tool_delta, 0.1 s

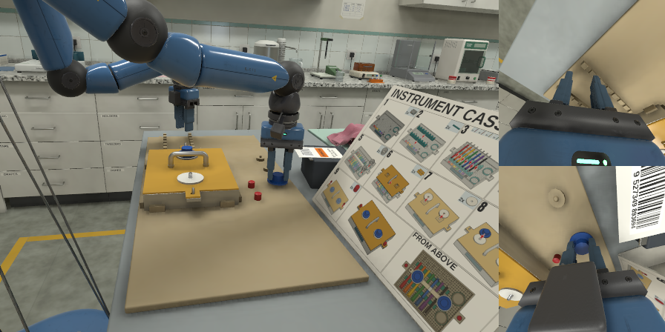R 87 316 736, 0 100 1, 100 0 -4, 27. L -194 301 1055, 0 100 0, 75 0 -66, 35. Base. Camera 355, 2 38 93, 100 -6 0

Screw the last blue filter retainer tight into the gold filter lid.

R500500497500500500474 L500500498 B500500500
